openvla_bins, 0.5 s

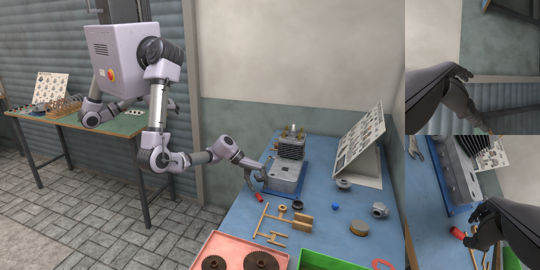R 230 213 1068, 21 98 -5, 98 -21 -2, 20, tips 15 22 124, 23 70 125, 5 44 74, -11 40 66, -27 38 59. L -207 -126 1586, -20 42 89, -89 30 -34, 96, tips 15 12 123, 26 -105 124, 5 -106 125, -16 -106 122, -40 -102 103. Base. Camera 707, -6 -91 -42

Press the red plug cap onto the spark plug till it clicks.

128 138 133 109 130 123 52 128 128 128 128 128 128 128 128 128 128 128 128 128 128 128 128 128 128 128 128 128 255 128 128 128 128 128 128 128 128 128 128 128 128 128 128 128 128 128 128
